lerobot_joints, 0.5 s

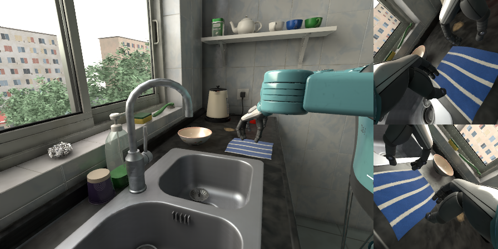R joints 93 81 -88 132 -122 57 -134, 466 -292 69, 0 1 -100, 97 24 0, 39, tips 15 20 124, 21 74 125, 4 74 125. L joints 103 -5 -97 92 53 -74 81, 480 -149 69, 0 0 -100, -91 41 0, 40, tips 15 -19 124, 21 -74 125, 4 -74 125. Torso joints 204. Camera 439 638 349, 37 -89 -28, -93 -38 -2
{"right_j1.pos": 93.0, "right_j2.pos": 81.0, "right_j3.pos": -87.9, "right_j4.pos": 132.5, "right_j5.pos": -121.8, "right_j6.pos": 57.1, "right_j7.pos": -133.8, "right_grip.pos": 41, "right_thumb_x.pos": 14.9, "right_thumb_y.pos": 19.9, "right_thumb_z.pos": 124.2, "right_index_x.pos": 21.1, "right_index_y.pos": 74.0, "right_index_z.pos": 125.2, "right_middle_x.pos": 4.1, "right_middle_y.pos": 74.0, "right_middle_z.pos": 125.1, "left_j1.pos": 103.0, "left_j2.pos": -5.1, "left_j3.pos": -97.0, "left_j4.pos": 92.2, "left_j5.pos": 53.3, "left_j6.pos": -74.2, "left_j7.pos": 80.6, "left_grip.pos": 42, "left_thumb_x.pos": 15.2, "left_thumb_y.pos": -19.2, "left_thumb_z.pos": 124.3, "left_index_x.pos": 21.0, "left_index_y.pos": -74.0, "left_index_z.pos": 125.3, "left_middle_x.pos": 4.2, "left_middle_y.pos": -74.4, "left_middle_z.pos": 125.1, "t1.pos": 204.1}

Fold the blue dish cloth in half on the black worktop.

{"right_j1.pos": 91.0, "right_j2.pos": 79.2, "right_j3.pos": -88.8, "right_j4.pos": 131.6, "right_j5.pos": -125.0, "right_j6.pos": 56.3, "right_j7.pos": -132.3, "right_grip.pos": 41, "right_thumb_x.pos": 15.0, "right_thumb_y.pos": 19.4, "right_thumb_z.pos": 124.2, "right_index_x.pos": 21.1, "right_index_y.pos": 74.2, "right_index_z.pos": 125.2, "right_middle_x.pos": 4.2, "right_middle_y.pos": 74.3, "right_middle_z.pos": 125.2, "left_j1.pos": 101.4, "left_j2.pos": -4.1, "left_j3.pos": -98.5, "left_j4.pos": 92.9, "left_j5.pos": 51.2, "left_j6.pos": -73.2, "left_j7.pos": 81.4, "left_grip.pos": 42, "left_thumb_x.pos": 15.4, "left_thumb_y.pos": -18.9, "left_thumb_z.pos": 124.3, "left_index_x.pos": 21.0, "left_index_y.pos": -73.8, "left_index_z.pos": 125.3, "left_middle_x.pos": 4.3, "left_middle_y.pos": -74.6, "left_middle_z.pos": 125.1, "t1.pos": 204.1}
